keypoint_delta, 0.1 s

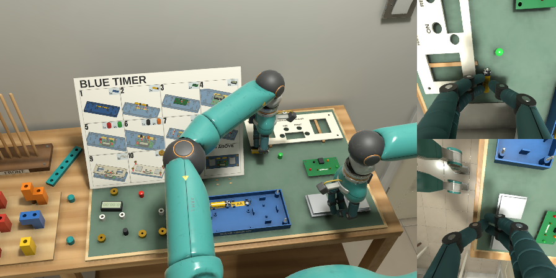R 325 908 585, -1 100 1, -30 -1 95, 0, tips 0 -5 145, 12 4 146, -12 4 146. L 156 946 823, 0 100 2, 2 1 -100, 5, tips 0 12 145, 12 -11 147, -12 -11 147. Base. Camera 985, 1 74 67, 100 -1 0

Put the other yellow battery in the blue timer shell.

R500500500501500496499500504t500502499i500498499m500499499 L499506500500500496500500505t500500500i500500500m500500500 B500500500
